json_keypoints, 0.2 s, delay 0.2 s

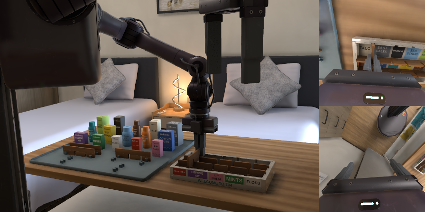R 289 -386 404, 0 0 -100, 0 100 0, 110. L 461 289 61, -2 -3 -100, 79 -62 0, 5. Base. Camera 105 -828 448, 19 96 -19, 98 -20 -4
{"right": {"points": [289.5, -385.7, 523.8, 289.2, -450.5, 403.7, 289.2, -320.5, 403.9]}, "left": {"points": [463.5, 292.2, 180.7, 471.0, 281.4, 60.8, 451.4, 296.9, 60.8]}, "base": [0.0, 0.0, 0.000]}

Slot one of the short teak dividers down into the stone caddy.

{"right": {"points": [290.3, -385.3, 523.8, 290.0, -450.1, 403.7, 290.1, -320.1, 403.8]}, "left": {"points": [460.7, 288.6, 171.0, 468.7, 282.3, 51.0, 452.9, 294.6, 51.0]}, "base": [-0.1, 0.1, 0.000]}
